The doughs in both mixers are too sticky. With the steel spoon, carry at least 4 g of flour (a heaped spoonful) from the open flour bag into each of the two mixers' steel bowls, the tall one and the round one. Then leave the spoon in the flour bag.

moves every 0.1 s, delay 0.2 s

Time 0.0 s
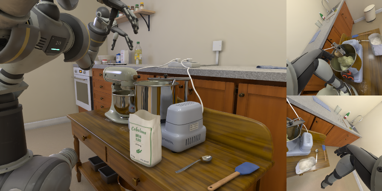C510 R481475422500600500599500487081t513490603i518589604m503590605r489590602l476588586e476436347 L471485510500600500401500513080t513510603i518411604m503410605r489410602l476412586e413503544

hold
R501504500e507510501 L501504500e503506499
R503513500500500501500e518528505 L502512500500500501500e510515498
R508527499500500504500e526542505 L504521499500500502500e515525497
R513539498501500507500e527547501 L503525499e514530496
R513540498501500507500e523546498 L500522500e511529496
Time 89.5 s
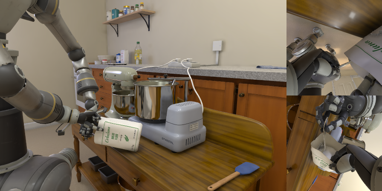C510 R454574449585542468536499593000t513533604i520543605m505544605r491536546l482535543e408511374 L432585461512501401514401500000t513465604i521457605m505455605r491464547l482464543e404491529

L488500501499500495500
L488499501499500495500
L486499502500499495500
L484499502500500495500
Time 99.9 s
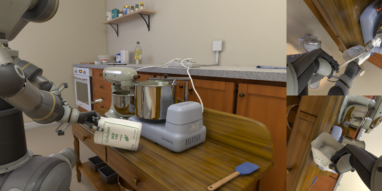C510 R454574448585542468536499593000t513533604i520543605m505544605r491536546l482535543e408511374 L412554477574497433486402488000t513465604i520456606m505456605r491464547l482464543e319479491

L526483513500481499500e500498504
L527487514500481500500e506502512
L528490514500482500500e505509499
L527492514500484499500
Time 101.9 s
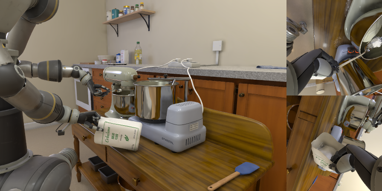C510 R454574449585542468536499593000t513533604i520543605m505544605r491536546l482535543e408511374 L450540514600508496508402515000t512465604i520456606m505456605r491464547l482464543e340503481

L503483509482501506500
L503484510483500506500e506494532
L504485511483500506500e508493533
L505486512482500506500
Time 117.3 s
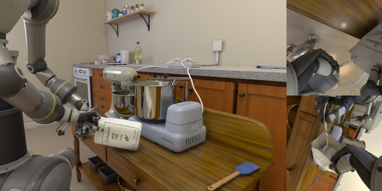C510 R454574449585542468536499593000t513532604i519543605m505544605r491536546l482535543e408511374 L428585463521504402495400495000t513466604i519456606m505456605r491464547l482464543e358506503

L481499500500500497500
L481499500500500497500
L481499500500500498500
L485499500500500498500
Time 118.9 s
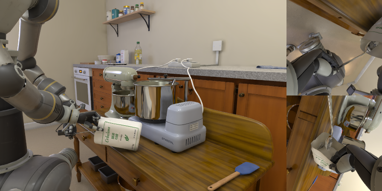C510 R454574449585542468536499593000t513533604i520543605m506544605r491536546l482535543e408511374 L413585463521501402489401496000t513466604i519456606m505456605r491464547l482464543e348502501

hold
hold
Lt500482492i499515493
hold
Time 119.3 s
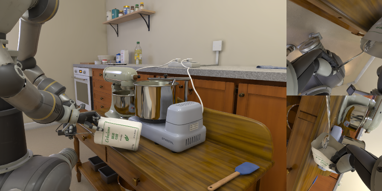C510 R454574449585542468536499593000t513533604i520543605m506544605r491536546l482535543e408511374 L413585463521501402488401496000t513465604i517455606m505457604r491464547l482464543e348502501

hold
hold
hold
Lt499481492m499504499
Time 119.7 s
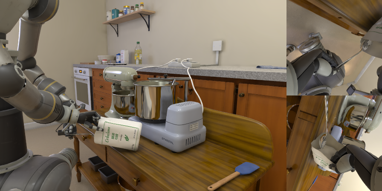C510 R454574449585542468536499593000t513533604i520543605m506544605r491536546l482535543e408511374 L413585463521501402488401496000t513465604i518455606m505457604r491464547l482464543e348502501

hold
hold
hold
hold
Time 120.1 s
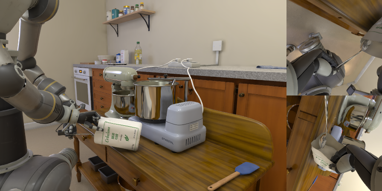C510 R454574449585542468536499593000t513533604i520543605m506544605r491536546l482535543e408511374 L413585463521501402489401496000t513466604i518455606m504457605r491464547l482464543e348502501

hold
Lt498481492i499514494m500503498
hold
Li498512495
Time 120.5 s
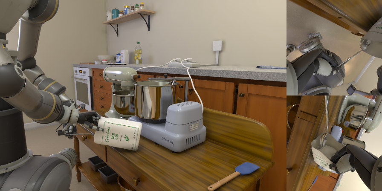C510 R454574449585542468536499593000t513533604i520543605m506544605r491536546l482535543e408511374 L413585463521501402489401496000t513466604i518455606m504457605r491464547l482464543e348502501

Lt499480491i496505498m500506497
hold
hold
Lt501482492i496510496m500507496
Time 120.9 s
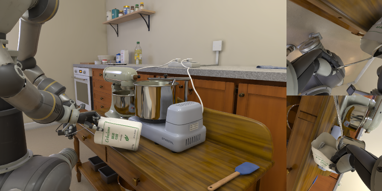C510 R454574449585542468536499593000t513533604i520543605m506544605r491536546l482535543e408511374 L413585463521501402489401496000t511465604i522457605m504455606r491464547l482464543e348502501

Rt505517493m498492496
hold
hold
hold
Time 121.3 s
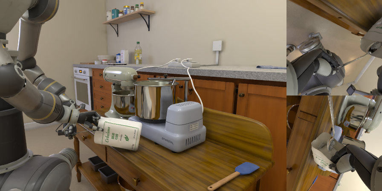C510 R454574449585542468536499593000t513533604i520543605m505544605r491536546l482535543e408511374 L413585463521501402489401496000t511465604i521456606m505455605r491464547l482464543e348502501

hold
Lt502482492i496511495
hold
hold
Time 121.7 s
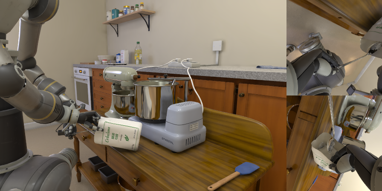C510 R454574449585542468536499593000t513533604i520543605m504544605r491536546l482535543e408511374 L413585463521501402489401496000t511465604i521456606m505455605r491464547l482464543e348502501

Lt503482492i497513494
hold
hold
Li496510496
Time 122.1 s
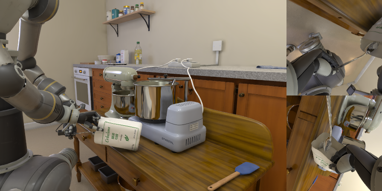C510 R454574449585542468536499593000t513533604i520543605m504544605r491536546l482535543e408511374 L413585463521501402489401496000t512465604i521456606m505455605r491464547l482464543e348502501

hold
hold
Lt503482492i495512495
hold
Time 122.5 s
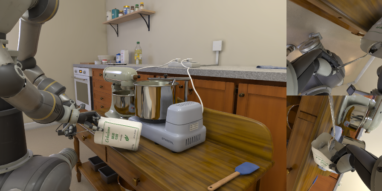C510 R454574449585542468536499593000t513533604i520543605m504544605r491536546l482535543e408511374 L413585463521501402489401496000t512465604i522456606m505455605r491464547l482464543e348502501

hold
Li497514493
hold
hold
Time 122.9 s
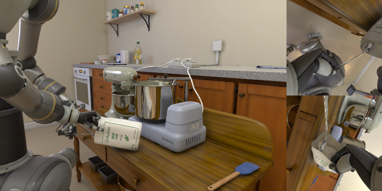C510 R454574449585542468536499593000t513533604i520543605m504544605r491536546l482535543e408511374 L413585463521501402489401496000t512465604i519455606m505456604r491464547l482464543e348502501

Li498515493m500504498
hold
hold
Lt502481492i495511496m499506498
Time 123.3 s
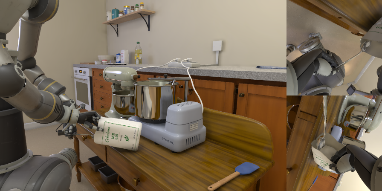C510 R454574449585542468536499593000t513533604i520543605m504544605r491536546l482535543e408511374 L413585463521501402489401496000t513465604i521456606m505456604r491464547l482464543e348502501

Lt503481492i495508497m499508497
Li495509496
Rt504517492m500492495 Li496513494m500506497
Lm500504498
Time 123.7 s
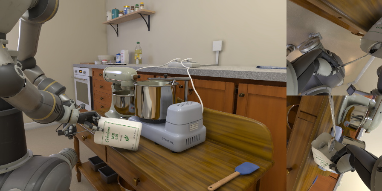C510 R454574449585542468536499593000t513533604i520543605m504544605r491536546l482535543e408511374 L413585463521501402488401496000t512465604i520455606m504456605r491464547l482464543e348502501

hold
hold
hold
L503500499501500501500
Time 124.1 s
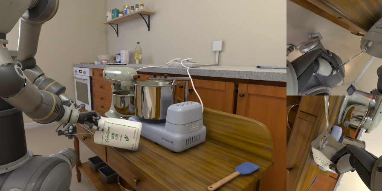C510 R454574449585542468536499593000t513533604i520543605m505544604r491536546l482535543e408511374 L413585463521501402489401496000t513465604i520455606m504457605r491464547l482464543e348502501

L507500499501500503500
L513499498501500505500
L518499498501500507500
L521500497501500508500
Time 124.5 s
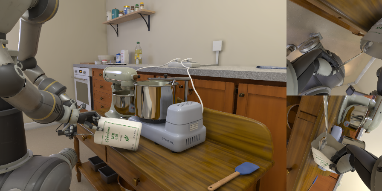C510 R454574449585542468536499593000t513532604i519543605m505544604r491536546l482535543e408511374 L415585462521503402492400495000t513465604i520455606m504457605r491464547l482464543e350503502

L522500497501501507500
L521500497501501505500
Rm500493497 L520501498501500504500
L518502498
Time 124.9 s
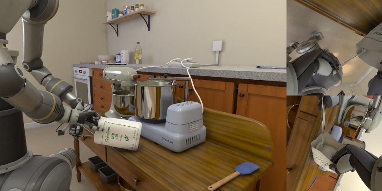C510 R454574449585542468536499593000t513532604i519543605m505544604r491536546l482535543e408511374 L424585461520507402502400494000t513465604i520455606m504457605r491464547l482464543e358505505

L519502498500500502500
L519502497500500503500
L519501497
L518501498501500502500
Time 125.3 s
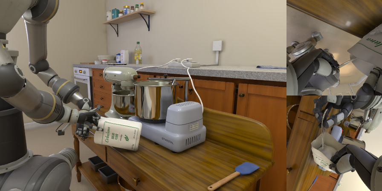C510 R454574449585542468536499593000t513533604i519543605m506544605r491536546l482535543e408511374 L433585460520508402506400493000t512465604i520456606m504456605r491464547l482464543e365507505

L517501498501500502500
L513501498500500502500
L508501499t503482492m500507496
hold
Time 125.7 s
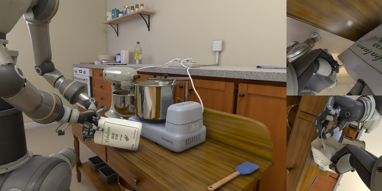C510 R454574449585542468536499593000t513533604i519543605m506544605r491536546l482535543e408511374 L440586459519509402510401492000t512465604i520456606m504455606r491464547l482464543e372509505

L501500500
Le499501497
hold
hold
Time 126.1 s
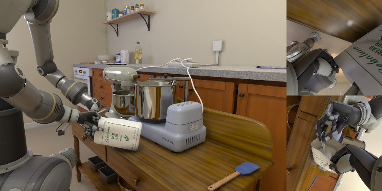C510 R454574449585542468536499593000t513533604i519543605m506544605r491536546l482535543e408511374 L441586459519509402510401493000t511465604i520457606m505455605r491464547l482464543e372510504

hold
hold
hold
Lt505482492
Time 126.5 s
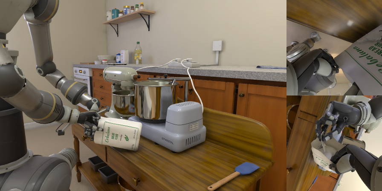C510 R454574449585542468536499593000t513533604i519543605m506544605r491536546l482535543e408511374 L441586459519509402510401493000t511465604i520457606m505455605r491464547l482464543e372510504

hold
hold
hold
hold
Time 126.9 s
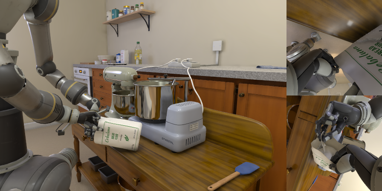C510 R454574449585542468536499593000t513533604i519543605m506544605r491536546l482535543e408511374 L441586459519509402510401493000t512465604i520457606m505455605r491464547l482464543e372510504

hold
hold
hold
hold
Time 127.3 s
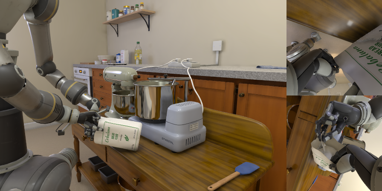C510 R454574449585542468536499593000t513533604i519543605m506544605r491536546l482535543e408511374 L441586459519509402510401493000t512465604i520457606m505455605r491464547l482464543e372510504

hold
hold
hold
hold
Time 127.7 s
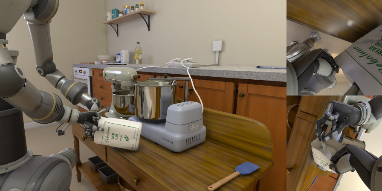C510 R454574449585542468536499593000t513533604i519543605m506544605r491536546l482535543e408511374 L441586459519509402510401493000t512465604i520457606m505455605r491464547l482464543e372510504

hold
hold
hold
hold
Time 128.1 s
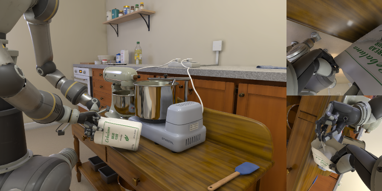C510 R454574449585542468536499593000t513533604i519543605m506544605r491536546l482535543e408511374 L441586459519509402510401493000t512465604i520457606m505455605r491464547l482464543e372510504

hold
hold
hold
hold
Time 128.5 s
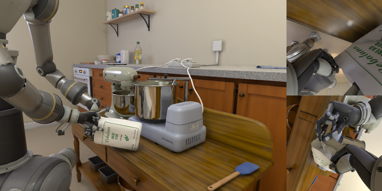C510 R454574449585542468536499593000t513533604i519543605m506544605r491536546l482535543e408511374 L441586459519509402510401493000t512465604i520457606m505455605r491464547l482464543e372510504

hold
hold
hold
Lt505482492m500508495
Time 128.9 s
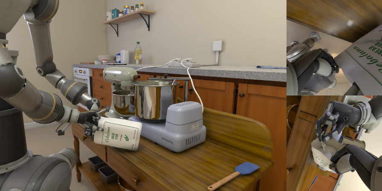C510 R454574449585542468536499593000t513533604i519543605m506544605r491536546l482535543e408511374 L441586459519509402510401493000t512465604i520457606m505455605r491464547l482464543e372510504

Rt505517493
hold
hold
hold
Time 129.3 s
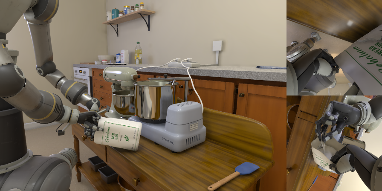C510 R454574449585542468536499593000t513532604i519543605m506544605r491536546l482535543e408511374 L441586459519509402510401493000t512465604i520457606m505455605r491464547l482464543e372510504

hold
hold
hold
hold
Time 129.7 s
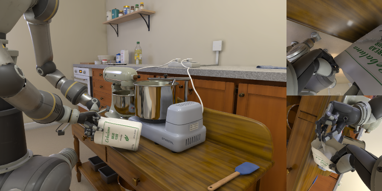C510 R454574449585542468536499593000t513532604i519543605m506544605r491536546l482535543e408511374 L441586459519509402510401493000t512465604i520457606m505455605r491464547l482464543e372510504

hold
hold
hold
hold
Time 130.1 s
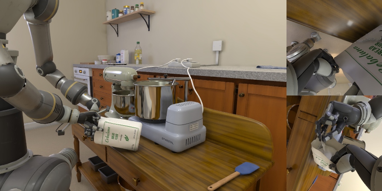C510 R454574449585542468536499593000t513532604i519543605m506544605r491536546l482535543e408511374 L441586459519509402510401493000t512465604i520457606m505455605r491464547l482464543e372510504

hold
Lt506482492
hold
hold
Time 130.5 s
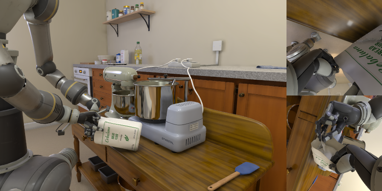C510 R454574449585542468536499593000t513532604i519543605m506544605r491536546l482535543e408511374 L441586459519509402510401493000t512465604i520457606m505455605r491464547l482464543e372510504

hold
hold
hold
L499500500t506480491i496514494m499510495
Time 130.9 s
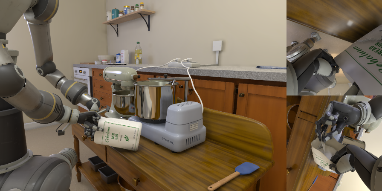C510 R454574449585542468536499593000t513532604i519543605m506544605r491536546l482535543e408511374 L441586459519509402510401493000t513465604i520457606m505455605r491464547l482464543e372510504

L498500500t506479490i496514493
L497499500t506478490
L496499501i494512494
L496499501
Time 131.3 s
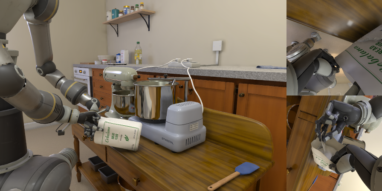C510 R454574449585542468536499593000t513532604i519543605m506544605r491536546l482535543e408511374 L441586459519509402510401493000t513466604i523458605m505456605r491464547l482464543e372509504

L496499500
hold
hold
hold
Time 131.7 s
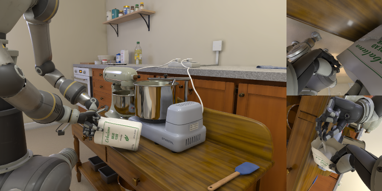C510 R454574449585542468536499593000t513532604i519543605m506544605r491536546l482535543e408511374 L439586459519509402510401493000t514466605i523458605m505456605r491464547l482464543e370509505

hold
hold
Lt505477489i493513494
hold
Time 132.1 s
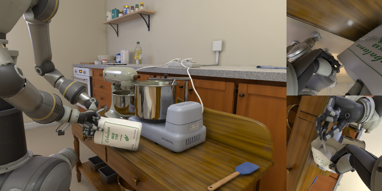C510 R454574449585542468536499593000t513532604i519543605m506544605r491536546l482535543e408511374 L439586459519509402510401493000t514466605i523458605m505456605r491464547l482464543e370509505

hold
Li496515493
hold
hold
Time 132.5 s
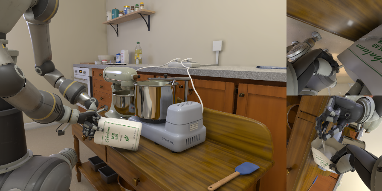C510 R454574449585542468536499593000t513532604i519543605m506544605r491536546l482535543e408511374 L439586459519509402510401493000t513465604i518457606m505456605r491464547l482464543e370509505

hold
hold
hold
hold
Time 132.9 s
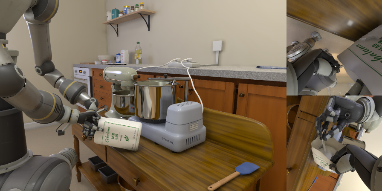C510 R454574449585542468536499593000t513532604i519543605m506544605r491536546l482535543e408511374 L439586459519509402510401493000t514466604i522457605m505456605r491464547l482464543e370509504

hold
hold
hold
hold
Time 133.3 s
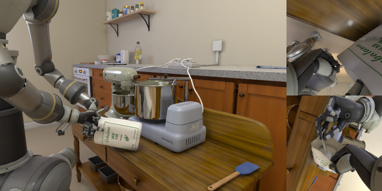C510 R454574449585542468536499593000t513532604i519543605m506544605r491536546l482535543e408511374 L439586459519509402510401493000t514466604i522457605m505456605r491464547l482464543e370509504

hold
hold
hold
hold
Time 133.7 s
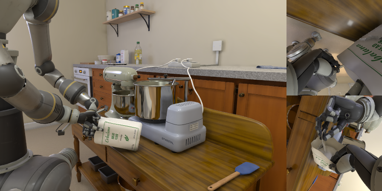C510 R454574449585542468536499593000t513532604i519543605m506544605r491536546l482535543e408511374 L439586459519509402510401493000t514466604i522457605m505456605r491464547l482464543e370509504

hold
hold
hold
hold
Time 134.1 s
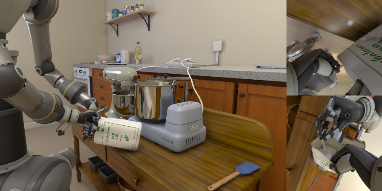C510 R454574449585542468536499593000t513532604i519543605m506544605r491536546l482535543e408511374 L439586459519509402510401493000t514466604i522457605m505456605r491464547l482464543e370509504

hold
Lt504477489i494515492
hold
hold
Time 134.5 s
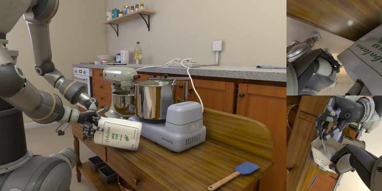C510 R454574449585542468536499593000t513532604i519543605m506544605r491536546l482535543e408511374 L439586459519509402510401493000t514466604i522457605m505456605r491464547l482464543e370509505

hold
hold
Rt506517493i498493497m498492496
hold
